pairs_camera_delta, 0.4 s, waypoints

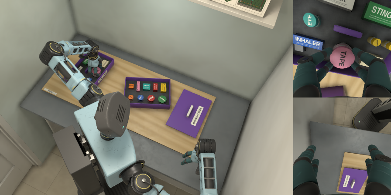R 241 318 1399, -3 51 86, -96 -25 11, 112, tips 19 -66 131, 19 66 131, -19 66 131, -19 -66 131. L -317 -171 1819, -3 51 86, 23 -83 51, 41, tips 18 29 131, 19 -28 131, -19 -28 131, -19 29 131. Base. Camera 1555, 3 -51 -86

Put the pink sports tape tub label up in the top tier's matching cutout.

R: position x=+0 y=+1 z=+0 | L: position x=-1 y=+10 z=+16 rotation rx=+0.2 ry=-0.6 rz=+0.4 grip=-15 thumb thumb_x=+0 thumb_y=-6 thumb_z=-1 index index_x=+0 index_y=+11 index_z=-2 middle middle_x=+0 middle_y=+12 middle_z=-3 ring ring_x=+0 ring_y=-12 ring_z=-3 | base forward=+0 left=+0 turn_left=-0.1
